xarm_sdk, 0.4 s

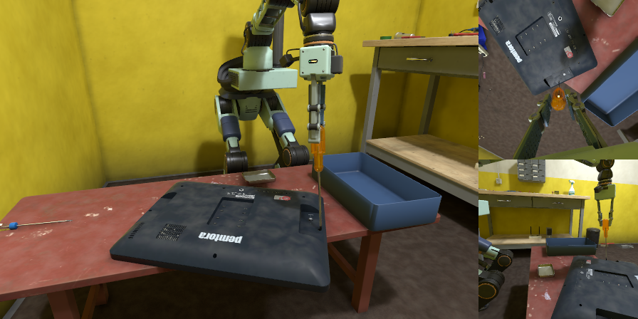R 756 -88 260, 16 -2 -99, -75 64 -14, 32. Camera 1342 -416 443, -91 22 -36, 24 97 -1
arm.set_servo_cartesian([755.9, -87.7, 259.8, -172.2, 4.9, -129.8])
arm.set_gripper_position(195)

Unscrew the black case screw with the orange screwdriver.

arm.set_servo_cartesian([764.5, -89.2, 259.7, -171.7, -2.7, -78.2])
arm.set_gripper_position(0)
